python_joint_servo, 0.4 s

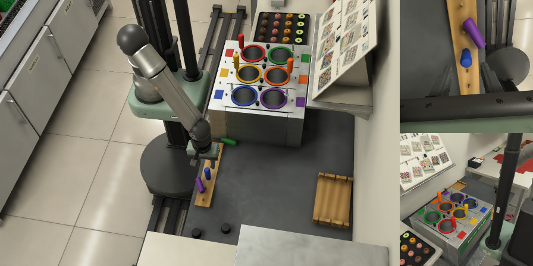R joints -18 31 29 118 -24 37 64, 368 295 114, 0 0 -100, -1 -100 0, 46. Torso joints 464. Base. Camera 1207 606 1501, -56 -21 -80, -21 97 -11
arm.servo_j([-0.307, 0.534, 0.512, 2.067, -0.425, 0.645, 1.113])
arm.gripper.move(0.046)
torso.move(0.464)
base.move(0.000, 0.000, 0.000)

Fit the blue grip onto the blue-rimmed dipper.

arm.servo_j([-0.365, 0.613, 0.445, 2.075, -0.484, 0.557, 1.163])
